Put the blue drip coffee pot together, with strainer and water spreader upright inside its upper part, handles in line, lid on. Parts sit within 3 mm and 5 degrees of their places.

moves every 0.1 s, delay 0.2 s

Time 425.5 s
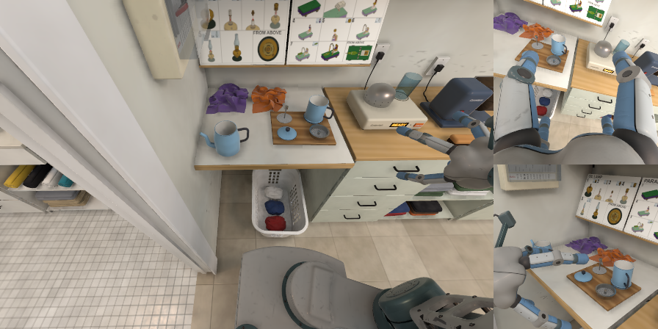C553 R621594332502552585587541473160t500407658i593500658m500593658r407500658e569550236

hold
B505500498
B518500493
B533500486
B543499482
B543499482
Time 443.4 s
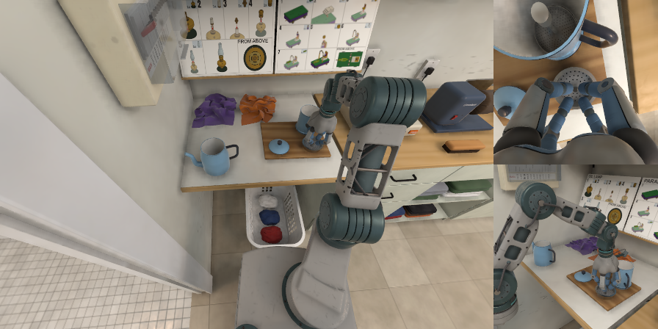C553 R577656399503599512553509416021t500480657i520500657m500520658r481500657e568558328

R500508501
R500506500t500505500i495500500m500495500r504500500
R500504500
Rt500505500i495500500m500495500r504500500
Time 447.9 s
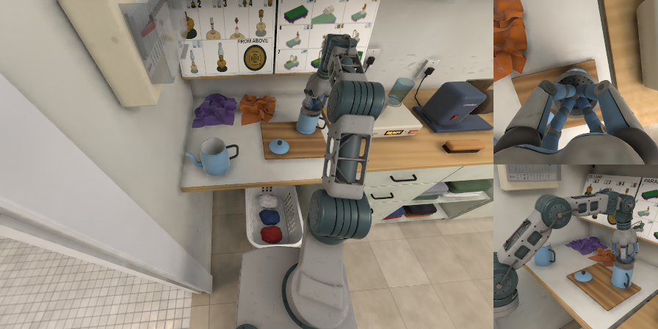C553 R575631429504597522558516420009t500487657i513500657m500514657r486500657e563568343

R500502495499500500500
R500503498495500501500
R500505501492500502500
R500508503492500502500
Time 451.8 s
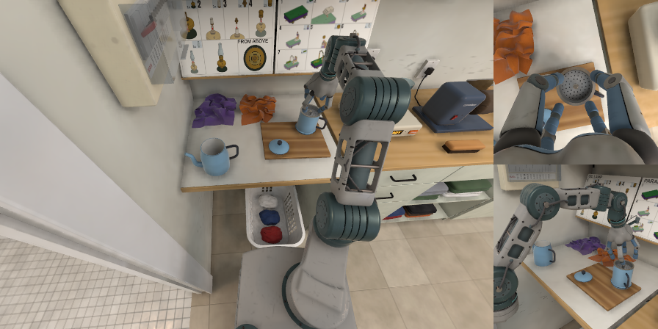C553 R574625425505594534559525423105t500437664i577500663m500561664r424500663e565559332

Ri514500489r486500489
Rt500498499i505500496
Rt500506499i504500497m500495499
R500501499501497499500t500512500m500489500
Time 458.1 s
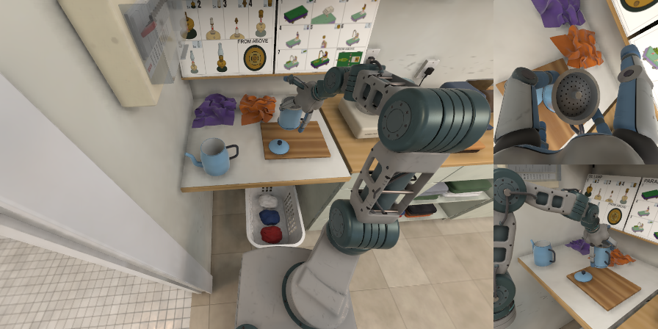C553 R544618411470574560589499546085t500450657i605500652m500554658r396500653e570549303

R454486477500484501500i497500502r504500502
R454487477500484500500i495500502
R455486477500485500500
R455486477500485500500i498500501r502500501
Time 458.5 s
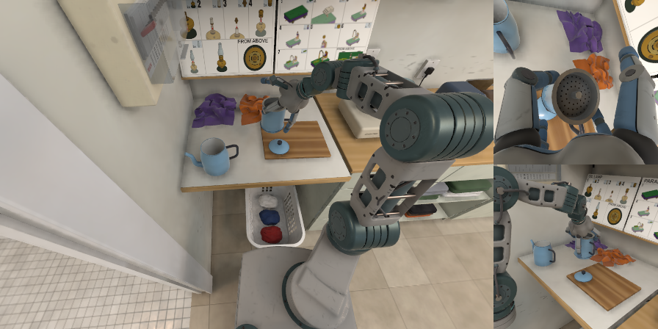C553 R524612400456574551576500565085t500450657i602500654m500554658r400500655e568548300

R454488476500487500500i499500501
R455491477500489501500
R460495479499492501500
R467498483499495500500
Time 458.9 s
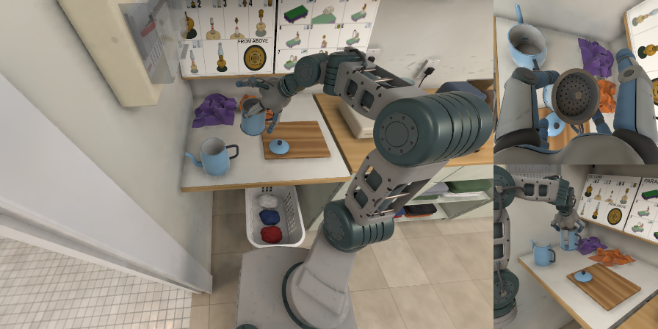C553 R504607390447574541561499579085t500450657i598500656m500554658r402500656e564548299

R475499487
R483499491
R492499495
hold
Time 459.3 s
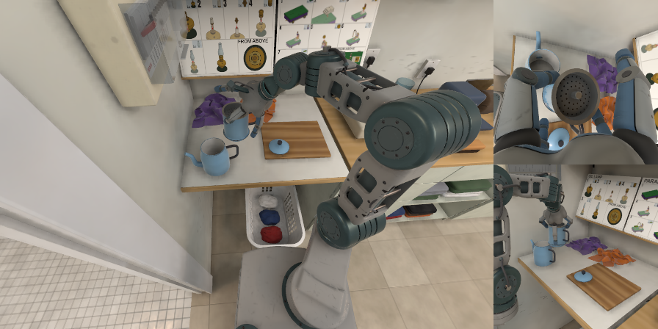C553 R491607383445575537556500583085t500450657i598500656m500554658r402500656e561548298

hold
hold
hold
hold
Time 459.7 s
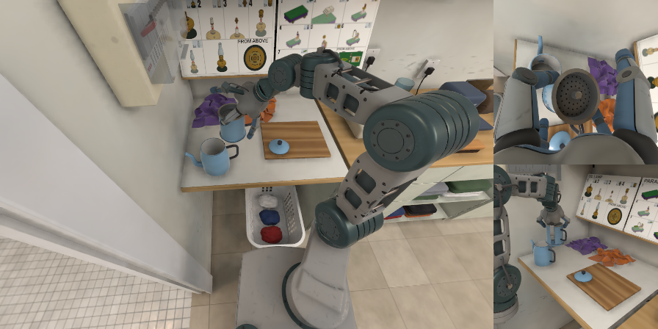C553 R490607383445575537556500583085t500450657i598500656m500554658r402500656e561548298

hold
R491500496500500499500
R480500492499500497500
R471500488497500495500
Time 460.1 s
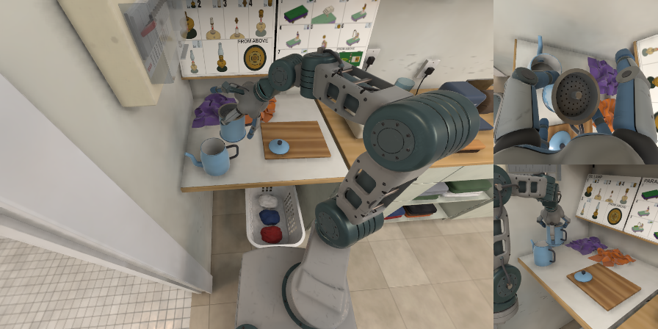C553 R490607383445575537556500583085t500450657i598500656m500554658r402500656e560548298

R468500487497500495500
R469501487497500495500
R471500488497500495500
R477502491498500496500
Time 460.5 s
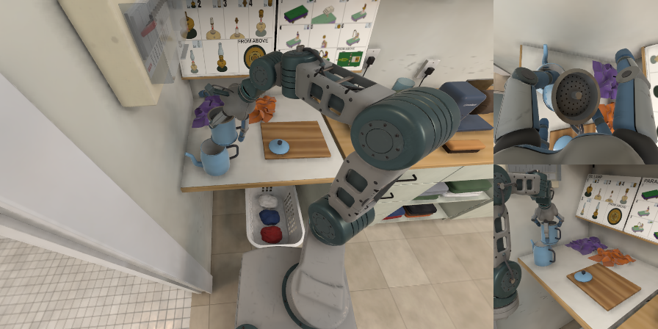C553 R478607378450579534556500583085t500450657i598500656m500554658r402500656e554548300

R485503494499500498500
R493504496
R497506498
R500506500
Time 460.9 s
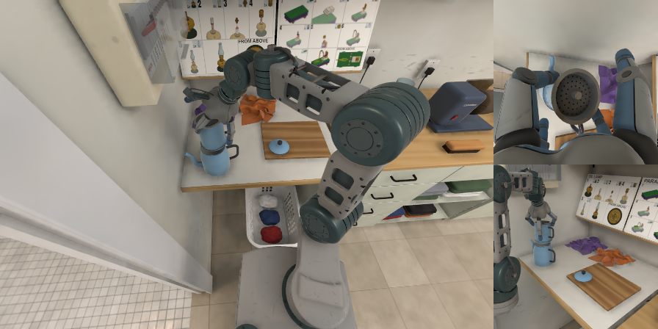C553 R469609374454583532556500583085t500450657i598500656m500554658r402500656e549548302

R500505500
R499503501
R497502502
R500503500502500503500
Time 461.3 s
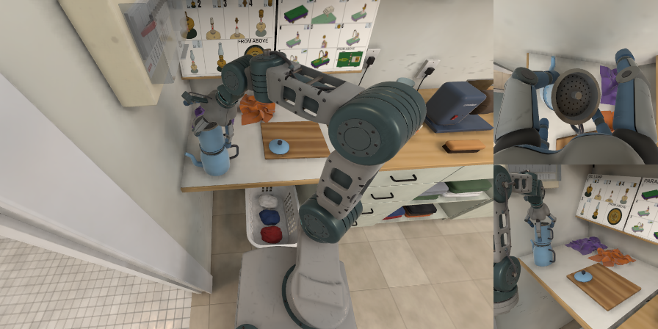C553 R469611374454583532556500583085t500450657i598500656m500554658r402500656e548548302

R505504497504500506500
R509505495504500507500
R507505496504500506500
R504505497
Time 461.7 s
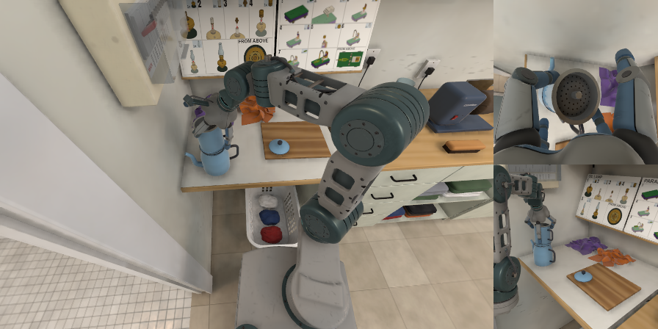C553 R469613374449579535556500583085t500450657i598500656m500554658r402500656e552548300

R502503498
R501502499
hold
hold
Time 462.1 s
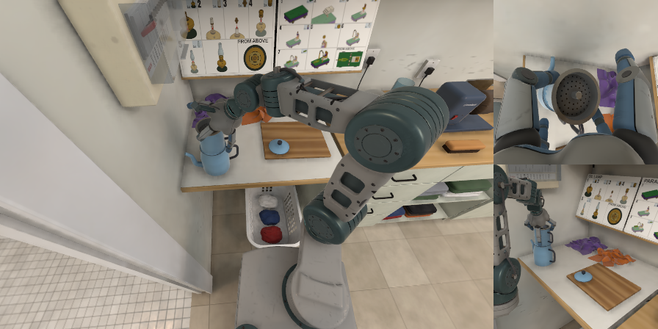C553 R470615373446576537556500583085t500450657i598500656m500554658r402500656e553547299

Rt500515497i501500499m500477495
Rt500507501i500500499m500484499r501500500
Rt500488504i498500500m500505504r502500500
Rt500473503i497500501m500524503r503500501
Rt500463499i496500502m500533500r503500501
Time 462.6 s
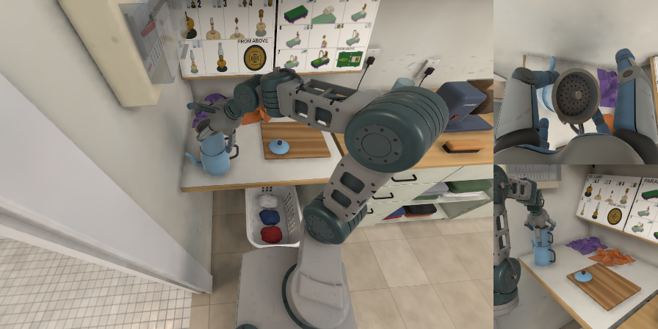C553 R470615373446576537556500583087t500448658i598500656m500554658r403500656e554547299

Rm500533496
R500500500
Rt500493498
Rt500496499m500504499
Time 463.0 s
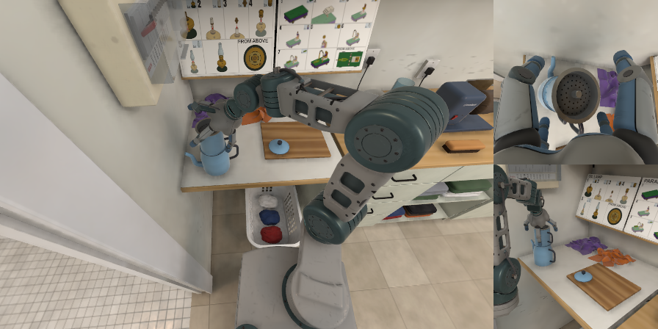C553 R470615373446576537556500583157t500411659i594500657m500587659r406500657e553547299

R501499500
R505491497
R511482493
R518474489
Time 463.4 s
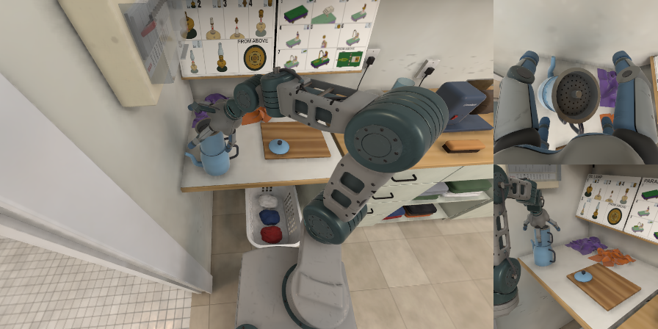C553 R471615373446576537556500583160t500407657i593500658m500594657r406500657e554547298

R523472489499501501500t500506500i494500500m500493500r507500500
R532483497498505504500t500512500i488500500m500487500r513500500
R540497505496508506500t500512500i489500500m500488500r512500500
R544511512494511508500t500511500i490500500m500489500r512500500e518499492
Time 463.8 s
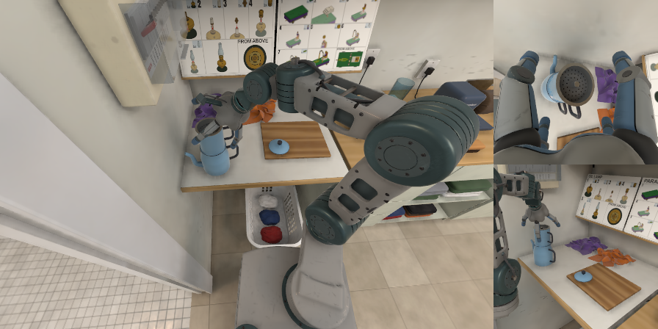C553 R479604369445575537557501582160t500411658i590500658m500590658r410500657e562548290

R544519517494512509500t500511500i490500499m500488500r512500500
R543523518494512510500t500511500i490500500m500489500r512500500
R543524518493512510500t500511500i490500500m500489500r512500500
R543524518493512509500t500511500i489500500m500489500r512500500
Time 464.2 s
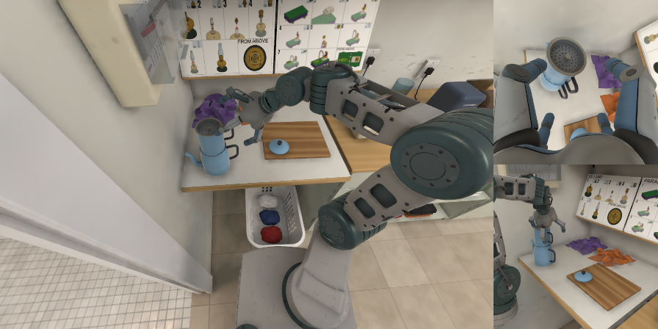C553 R497610375443572540569515571129t500426658i576500658m500574658r426500657e568547288

R544523518493511509500t500511500i489500500m500489500r512500500
R543523518494511510500t500511500i489500500m500489500r512500500
R543524518494511510500t500511500i489500500m500489500r512500500
R543524518493511510500t500512500i489500500m500488500r512500500
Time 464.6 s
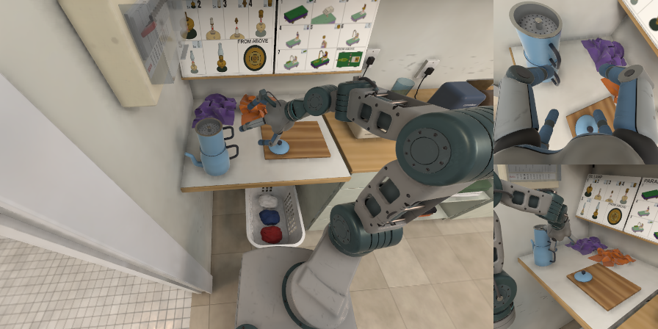C553 R516619382440567543576532556102t500440658i563500658m500561658r440500657e572548294

R542524518493511510500t500512500i488500500m500488500r512500500
R538527518494510510500t500513500i488500500m500488500r512500500
R532531517495509509500t500513500i487500500m500487500r512500500
R521534514496507506500t500506500i487500500m500487500r511500500
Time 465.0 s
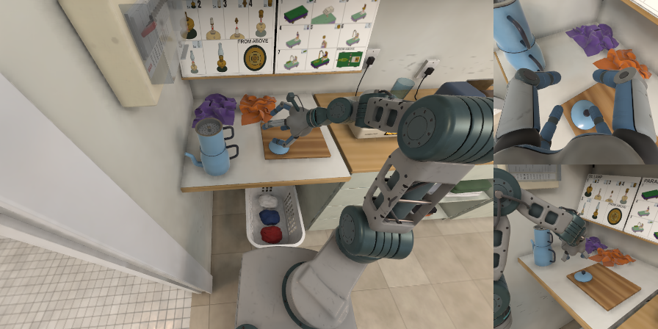C553 R533630390438563547578548539073t500456658i550500658m500548658r454500658e580551305

R509532511498504503500t500505500i488500500m500494500r505500500
R501525506i494500500m500495500r504500500
R498517503t500504499i497500499m500496499r504500499
R498508501t500501500i498500500m500497500r502500500
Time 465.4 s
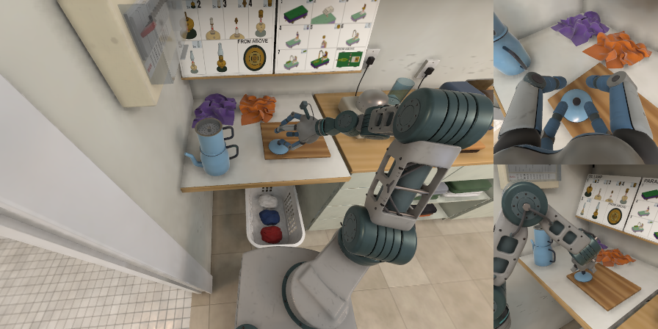C553 R541643396436560549577556531051t500466658i535500658m500536658r465500658e585557317

Ri499500500
hold
R500500500499500500500
hold
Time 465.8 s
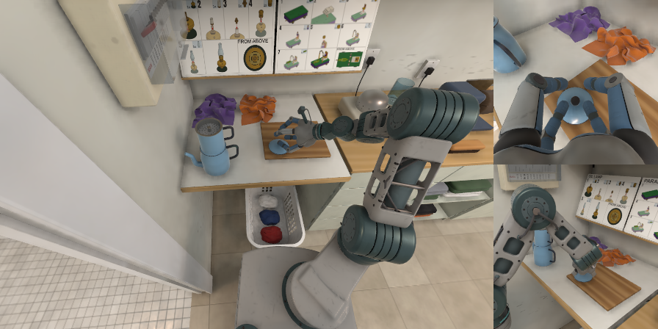C553 R540646396437560549577556531046t500467658i533500658m500533658r467500657e584558318

R500500500
hold
hold
hold
R498506502
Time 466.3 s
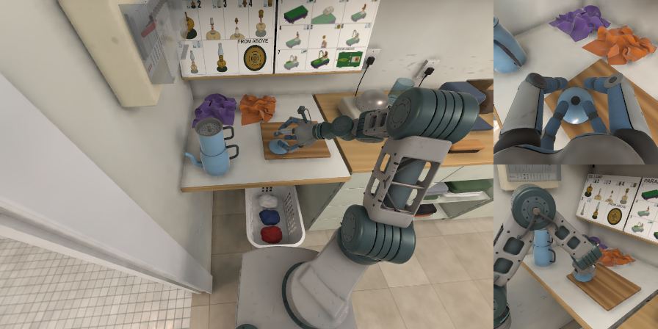C553 R540646396437560549577556530046t500467658i533500658m500532658r467500658e584558318

R495512503
R494514504
R496511503
R498508502
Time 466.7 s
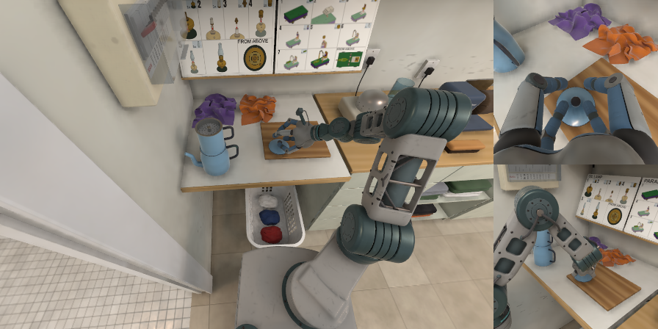C553 R539650397437560548577556530046t500467658i533500658m500532658r467500658e584560321

R499505502t500506500i493500500m500494500r506500500
R499503501i489500500r511500500
Rt500506500i494500500m500494500r505500500
R499500500t500506500i494500500m500494500r506500500
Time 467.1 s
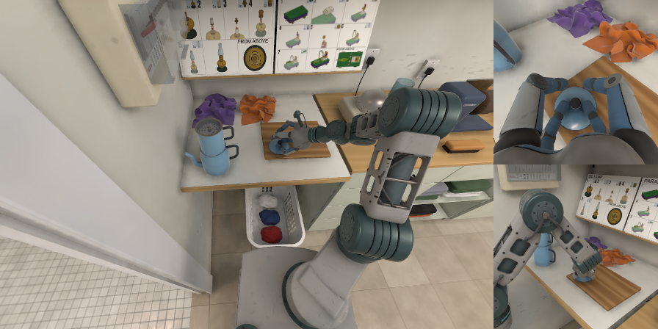C553 R538653398437560549577556530038t500472658i528500658m500529658r472500658e584561324

Rt500503498i497500498m500496498r503500498
Rt500504497i492500496m500492496r508500496
R500500500t500504497i491500495m500489495r511500495
hold
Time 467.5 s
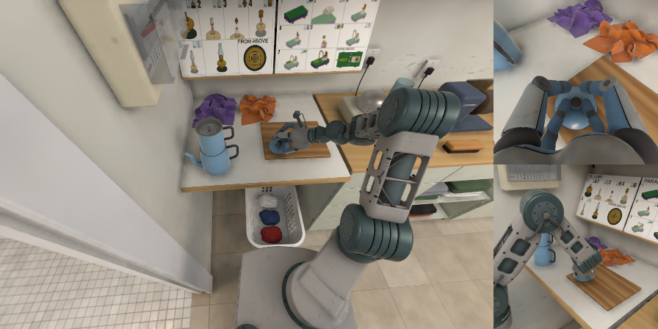C553 R538653398437560549577556530030t500477656i521500656m500526657r475500657e584561324

hold
Rt500501500
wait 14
R500488500
R498475499
